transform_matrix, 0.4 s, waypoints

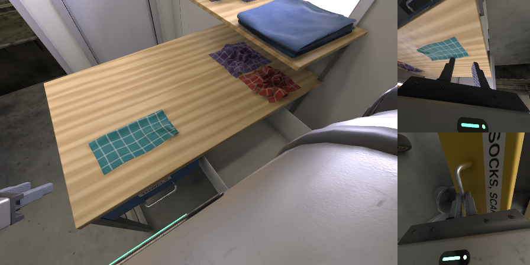R 23 -423 699, 65 1 -76, 76 3 65, 10. L 368 221 966, 48 -31 -82, 55 84 0, 40. Base. Head -32 57. Camera 100 -36 1341, 46 -28 -84, -52 -85 0
right matrix: -0.031 0.759 0.650 0.023 0.999 0.029 0.014 -0.423 -0.008 0.650 -0.760 0.699; gripper: 0.010
left matrix: -0.683 0.549 0.482 0.368 0.451 0.836 -0.313 0.221 -0.575 0.004 -0.818 0.966; gripper: 0.040
base: 0.000 0.000 0.000
head: -0.550 0.999

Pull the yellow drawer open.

right matrix: -0.030 0.761 0.648 0.021 1.000 0.028 0.014 -0.424 -0.008 0.648 -0.762 0.699; gripper: 0.030
left matrix: -0.683 0.549 0.483 0.368 0.451 0.836 -0.313 0.220 -0.575 0.004 -0.818 0.966
